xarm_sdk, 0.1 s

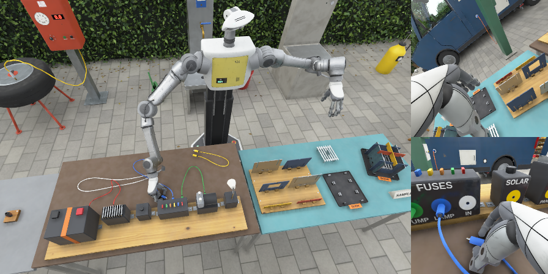R 663 -488 804, 28 47 -84, 86 -51 0, 11, tips 17 32 122, 18 70 123, 7 47 80, -11 43 71. L 440 510 1243, 0 0 -100, -100 0 0, 104, tips 9 10 133, 25 -112 135, 6 -113 135, -11 -113 131. Base. Camera 1230 -308 2114, -61 9 -79, 14 99 1
right.set_servo_cartesian([663.3, -487.8, 803.7, 179.9, -33.2, 59.4])
right.set_gripper_position(89)
right.move_thumb(16.6, 31.5, 121.6)
right.move_index(17.9, 70.3, 123.2)
right.move_middle(7.1, 46.8, 80.3)
right.move_ring(-10.6, 43.1, 71.4)
left.set_servo_cartesian([440.2, 510.5, 1243.3, 179.9, -0.1, -90.0])
left.set_gripper_position(850)
left.move_thumb(8.8, 9.9, 133.1)
left.move_index(24.9, -112.5, 134.8)
left.move_middle(6.5, -112.6, 135.3)
left.move_ring(-11.4, -113.3, 131.3)
base.move(0.0, 0.0, 0.0)

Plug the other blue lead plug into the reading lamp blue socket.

right.set_servo_cartesian([662.5, -487.2, 799.7, 180.0, -33.1, 59.4])
right.set_gripper_position(55)
right.move_thumb(16.6, 35.3, 122.5)
right.move_index(17.9, 66.2, 124.2)
right.move_middle(7.1, 46.8, 80.0)
right.move_ring(-10.6, 43.1, 71.5)
left.set_servo_cartesian([440.7, 510.1, 1243.4, 179.9, -0.1, -90.0])
